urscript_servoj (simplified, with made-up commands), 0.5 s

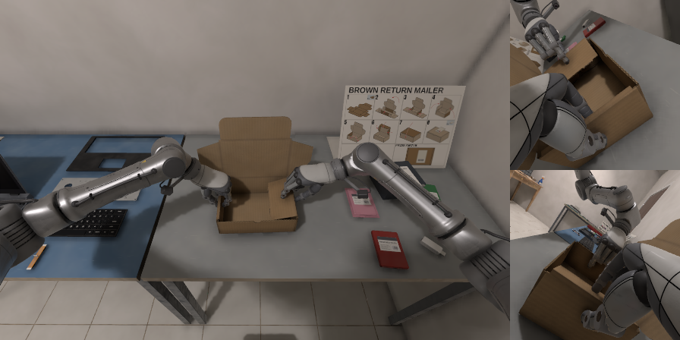R joints 29 42 -30 101 104 -65 -60, 560 -115 77, -1 45 -90, -4 89 45, 15, tips 15 30 134, 16 77 136, 7 47 80, -11 44 71. L joints 41 46 -52 109 82 -61 -35, 556 107 50, 1 -4 -100, 1 100 -4, 0, tips 17 -40 134, 18 -60 133, 7 -49 65, -11 -47 60. Torso joints 761. Base. Head 0 47. Camera 132 -1 660, 68 0 -73, 0 -100 0
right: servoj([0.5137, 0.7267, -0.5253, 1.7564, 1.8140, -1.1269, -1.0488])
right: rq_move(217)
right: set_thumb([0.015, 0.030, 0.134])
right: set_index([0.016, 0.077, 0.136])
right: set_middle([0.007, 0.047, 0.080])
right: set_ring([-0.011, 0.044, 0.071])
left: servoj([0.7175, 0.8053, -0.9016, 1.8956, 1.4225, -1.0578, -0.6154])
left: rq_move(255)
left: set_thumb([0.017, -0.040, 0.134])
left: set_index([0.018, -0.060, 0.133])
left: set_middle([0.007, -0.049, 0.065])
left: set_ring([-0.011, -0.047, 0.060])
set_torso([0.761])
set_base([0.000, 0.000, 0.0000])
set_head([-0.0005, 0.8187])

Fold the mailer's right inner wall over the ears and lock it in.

right: servoj([0.5696, 0.7556, -0.6204, 1.8139, 1.6556, -1.1323, -0.8996])
right: rq_move(239)
right: set_thumb([0.014, 0.035, 0.133])
right: set_index([0.017, 0.067, 0.133])
right: set_middle([0.007, 0.047, 0.077])
right: set_ring([-0.011, 0.044, 0.069])
left: servoj([0.7124, 0.8016, -0.9049, 1.8803, 1.4287, -1.0568, -0.6274])
left: set_thumb([0.018, -0.057, 0.127])
left: set_index([0.020, -0.048, 0.129])
left: set_middle([0.007, -0.048, 0.068])
left: set_ring([-0.011, -0.047, 0.061])
set_base([0.000, 0.000, -0.0001])
